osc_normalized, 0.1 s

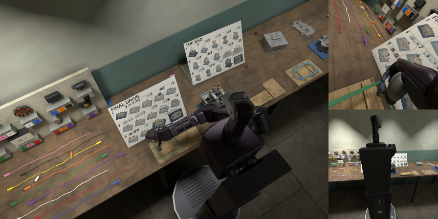R 387 200 48, 0 1 -100, 82 58 1, 0, tips 15 30 90, 16 44 92, 5 38 55, -8 35 49, -18 34 44. Base. Camera -144 332 1407, 44 -19 -88, -49 -87 -5

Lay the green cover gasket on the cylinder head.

[0.018, -0.077, 0.074, 0.000, 0.000, 0.000, 1.00, 0.000, 0.000, 0.000, 0.000, 0.000, 0.000, 0.000, 0.000, 0.000, 0.000, 0.000, 0.000, 0.000, 0.000, 0.000, 0.000, 0.000, 0.000]
